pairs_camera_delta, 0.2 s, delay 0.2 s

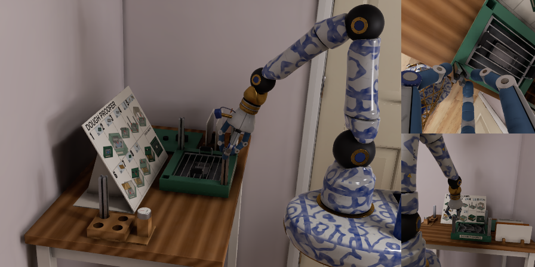R 82 53 1555, -40 83 39, 15 -36 92, 26, tips 0 -36 146, 12 7 147, -12 7 146. Base. Camera 767, 4 -93 -36

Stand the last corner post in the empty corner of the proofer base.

position x=-4 y=-25 z=-10 grip=+1 thumb thumb_x=+0 thumb_y=+0 thumb_z=+0 index index_x=+0 index_y=+0 index_z=+0 middle middle_x=+0 middle_y=+0 middle_z=+0 | base forward=+0 left=+0 turn_left=+0.0
